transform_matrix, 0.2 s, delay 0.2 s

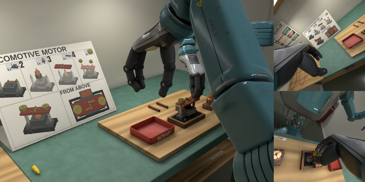R 507 -29 115, 0 1 -100, -75 67 1, 18, tips 16 29 124, 24 63 125, 6 62 124. L 406 396 282, 0 0 -100, -100 0 0, 42, tips 15 -19 125, 23 -75 126, 6 -76 126. Base. Camera 114 822 472, 57 -74 -36, -79 -61 1
right matrix: -0.665 -0.746 -0.003 0.507 -0.746 0.665 0.008 -0.029 -0.004 0.008 -1.000 0.115; gripper: 0.018; thumb: 0.016 0.029 0.124; index: 0.024 0.063 0.125; middle: 0.006 0.062 0.124
left matrix: 0.000 -1.000 0.000 0.406 -1.000 0.000 0.001 0.396 -0.001 0.000 -1.000 0.282; gripper: 0.042; thumb: 0.015 -0.019 0.125; index: 0.023 -0.075 0.126; middle: 0.006 -0.076 0.126
base: 0.000 0.000 0.000

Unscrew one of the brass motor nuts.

right matrix: -0.948 -0.319 0.001 0.506 -0.319 0.948 -0.003 -0.029 0.000 -0.003 -1.000 0.118; gripper: 0.027; thumb: 0.015 0.024 0.124; index: 0.024 0.069 0.126; middle: 0.006 0.068 0.124
left matrix: 0.000 -1.000 0.000 0.406 -1.000 0.000 0.000 0.396 0.000 0.000 -1.000 0.282; thumb: 0.015 -0.018 0.125; index: 0.023 -0.076 0.126; middle: 0.006 -0.075 0.126
